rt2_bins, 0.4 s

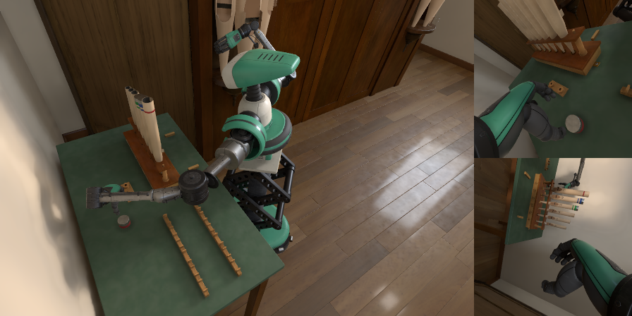R 350 -446 416, 83 -12 -55, 11 99 -5, 49, tips 15 15 125, 21 79 125, 4 79 126, -13 79 122, -28 81 109. L 483 507 133, 1 -4 -100, -37 93 -4, 66, tips 15 -6 124, 24 -87 125, 6 -87 125, -10 -40 66, -22 -39 60. Base. Camera -97 1049 1093, 14 -70 -70, -97 -25 6

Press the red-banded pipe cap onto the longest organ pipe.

0 128 128 128 128 128 128 125 128 128 128 128 128 128 128 128 128 128 128 128 128 128 128 127 137 88 128 127 117 79 128 128 128 128 128 128 128 128 128 128 128 128 128 128 128 128 128 128
